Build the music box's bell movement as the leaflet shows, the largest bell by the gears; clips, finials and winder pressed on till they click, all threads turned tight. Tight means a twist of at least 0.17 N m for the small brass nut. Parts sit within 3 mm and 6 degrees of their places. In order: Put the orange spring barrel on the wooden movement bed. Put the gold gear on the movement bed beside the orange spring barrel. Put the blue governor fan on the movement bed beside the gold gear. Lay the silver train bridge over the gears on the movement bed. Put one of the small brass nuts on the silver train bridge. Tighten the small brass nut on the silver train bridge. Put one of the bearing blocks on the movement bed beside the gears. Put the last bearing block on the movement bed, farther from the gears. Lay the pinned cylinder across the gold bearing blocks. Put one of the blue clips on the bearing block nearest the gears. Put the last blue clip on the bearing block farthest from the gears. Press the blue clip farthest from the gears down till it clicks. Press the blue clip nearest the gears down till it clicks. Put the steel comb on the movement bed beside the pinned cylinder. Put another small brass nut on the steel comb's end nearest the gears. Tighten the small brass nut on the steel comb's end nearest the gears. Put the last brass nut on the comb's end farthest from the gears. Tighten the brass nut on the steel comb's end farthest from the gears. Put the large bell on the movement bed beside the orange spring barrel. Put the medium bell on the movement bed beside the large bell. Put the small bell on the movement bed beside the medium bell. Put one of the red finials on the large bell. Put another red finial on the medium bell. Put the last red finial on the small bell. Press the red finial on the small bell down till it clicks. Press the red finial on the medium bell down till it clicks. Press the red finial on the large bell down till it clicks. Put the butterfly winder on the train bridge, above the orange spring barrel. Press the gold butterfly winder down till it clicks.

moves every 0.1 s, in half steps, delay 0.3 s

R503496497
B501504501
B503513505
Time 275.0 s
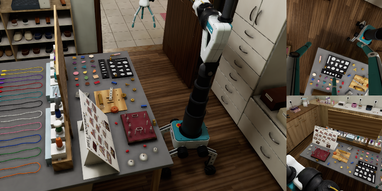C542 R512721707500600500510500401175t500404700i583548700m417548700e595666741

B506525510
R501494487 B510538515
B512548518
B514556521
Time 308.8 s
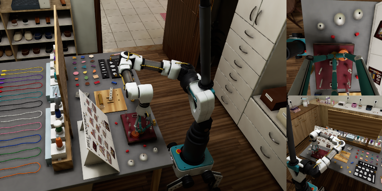C542 R514786492498600495403499524007t500492698i510506699m492506699e488723579

Rt501507498i487493495m512495496
Rt500502499i495497498m504498499
Rt500499500i501500500m499500500
Rt500499500i501501500m499501500
Rt500498500i501501500m498501500
Rt500498500i502501500m498501500
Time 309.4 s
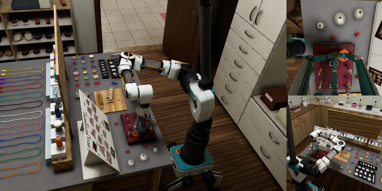C542 R514787492498600495403499524008t500491699i510506699m491506699e488723579

Rt500494500i504502500m495503500
Rt500494500i504502500m494503500
Ri502501500m493503501
Rt500497500m496502501
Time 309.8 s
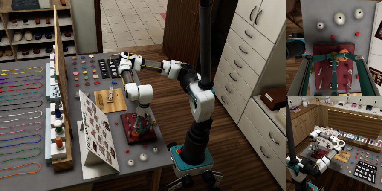C542 R513787492498600495403499524013t500488699i513508699m490507699e488723579

R502496499
R502478499500502500500
R499458503500508500500t500500501m499500501
R484448520500530500500m501499500
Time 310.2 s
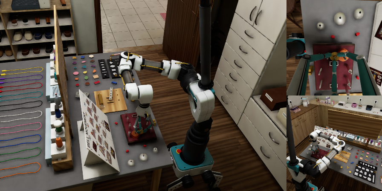C542 R514787492498600495403499524023t500482699i515509699m484509699e488723579

R466454538500556500500
R453468553499576498500e511476567
R447482560499584498500e512486573
R445490560500586500500e512492573
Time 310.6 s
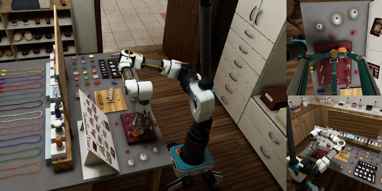C542 R512781494497600495406499534024t500482700i515509699m483510700e488720580

R445494560500588500500e513498571
R443496559500588500500e515498570
R443496559498588501500
R438496559498588501500
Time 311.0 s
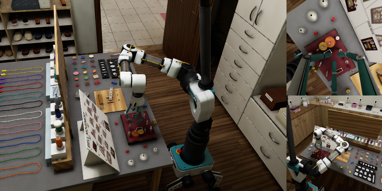C542 R502778504496600496433500575024t500482700i515509699m484509699e490717592

R433496557498588501500
R428494555498588501500
R422494553498588501500
R415494551497588503500e515502541
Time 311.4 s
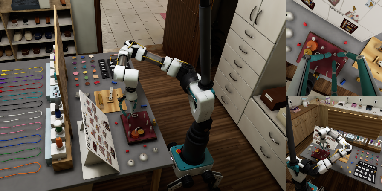C542 R491777515495600497481502598024t500482700i515509699m484509699e493717603

R408496550497588503500e514498533
R399494549497588503500
R391494546496588502500
R384496545497588503500
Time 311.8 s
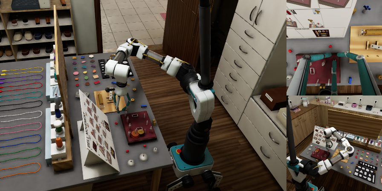C542 R477777524494600499533503594024t500482700i515509699m484509699e495717611

R381496542495586504500
R381496542495586504500
R379494543495586504500
R379496543495588504500
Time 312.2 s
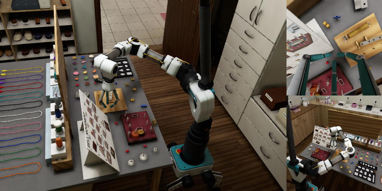C542 R457776533493600500577505564024t500482700i515509699m484509699e497717614

R383500541496586506500e488498466
R398520535496574506500
R420540527496558506500
R452554516498536505500
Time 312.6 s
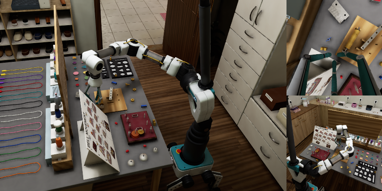C542 R436776540492600501598508517024t500482700i515509699m484509699e495718611

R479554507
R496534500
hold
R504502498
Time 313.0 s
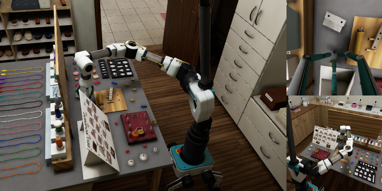C542 R422784545491600502598509484024t500482700i515509699m484509699e493720606

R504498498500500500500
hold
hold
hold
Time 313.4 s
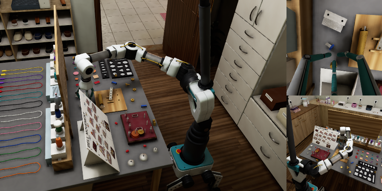C542 R422787545490599502598510483024t500482700i515509699m484509699e493722607

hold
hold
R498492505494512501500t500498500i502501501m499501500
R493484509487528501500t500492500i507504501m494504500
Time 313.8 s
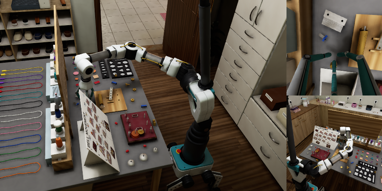C542 R422787545490599502598510483024t500482700i515509699m484509699e493722607

R484474520480548500500t500487500i512507500m489506500
R480466524473562498500t500488500i511506500m489506500
R475462528470572495500
R473462529466576493500
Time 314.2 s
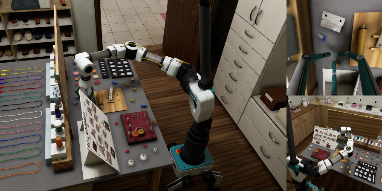C542 R421786546490599498596509473033t500477700i519511700m480512700e493722608

R473462529467576488500
R473462529466576486500
R473460529465576484500
R473460529466574482500
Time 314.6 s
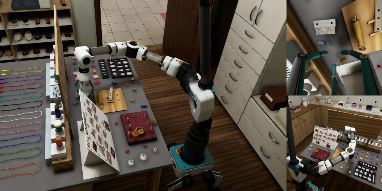C542 R416780550490598485576498435053t500467700i528516700m471516700e495723613

R473460529466574477500
R473462529466572476500
R474462526467570473500
R477464527469566472500
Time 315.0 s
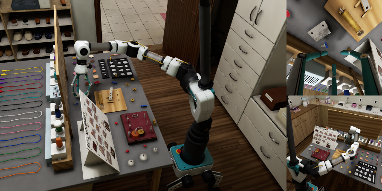C542 R411773554489595470539476411053t500467700i528516700m471516700e496724617

R481470521474554474500
R487478514481540480500
R492486508489524489500
hold
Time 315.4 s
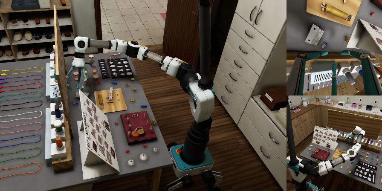C542 R406767558489589456495455411053t500467700i528516700m471516700e497725618

hold
hold
Rt500506500
Rt500510498m495503500
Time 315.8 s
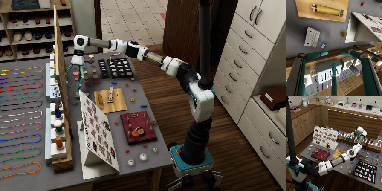C542 R404765559488587452480450416051t500467700i528516700m474515700e497726618

Rt500510498m494503500
Rt500510498
Rt500510498m494503500
Rt500510497
R502494499500498500500t500510497m494504500
